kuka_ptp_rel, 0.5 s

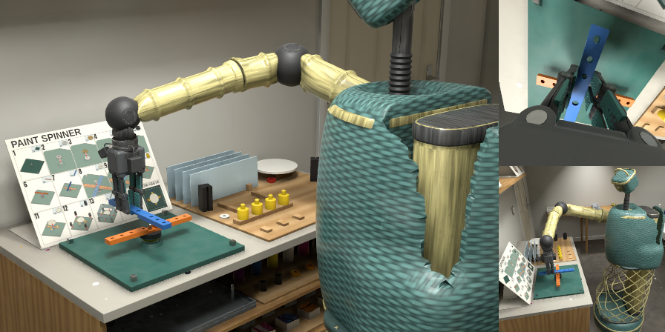R joints 106 -3 77 85 108 79 -100, 646 311 122, -1 0 -100, 8 -100 0, 24. Torso joints 614. Base. Camera -879 1062 731, 77 -57 -29, -60 -80 -1

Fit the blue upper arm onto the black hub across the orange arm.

PTP_REL {A1 -0.52, A2 2.89, A3 -1.05, A4 3.25, A5 -1.14, A6 -1.17, A7 0.20}
GRIP(13.7)
